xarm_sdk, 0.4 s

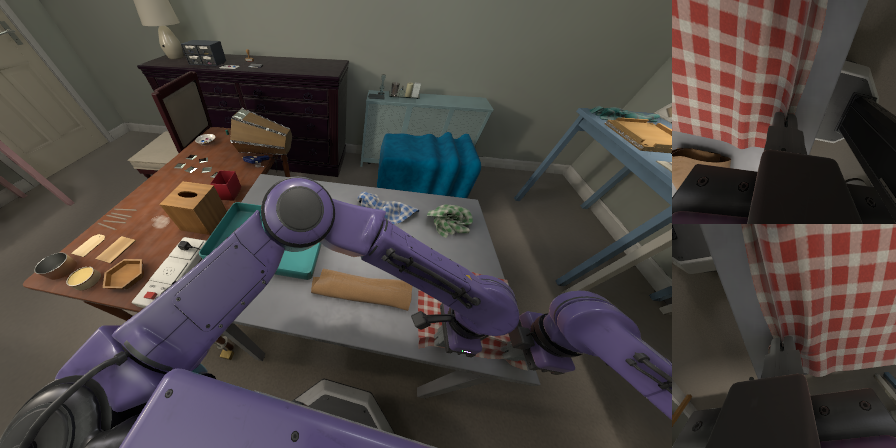R 331 -339 19, 0 0 -100, 100 5 0, 2. L 324 -188 20, -1 0 -100, -100 -5 1, 2. Base. Camera 127 18 589, 64 15 -75, 23 -97 0
right.set_servo_cartesian([331.3, -338.8, 19.1, -179.9, 0.2, 92.9])
right.set_gripper_position(20)
left.set_servo_cartesian([323.7, -188.5, 20.1, 179.6, -0.2, -87.0])
left.set_gripper_position(20)
base.move(0.0, 0.0, 0.0)

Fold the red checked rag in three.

right.set_servo_cartesian([346.0, -338.3, 33.5, -179.0, 0.3, 92.5])
right.set_gripper_position(0)
left.set_servo_cartesian([339.9, -188.0, 35.4, 179.5, 0.3, -87.5])
left.set_gripper_position(0)
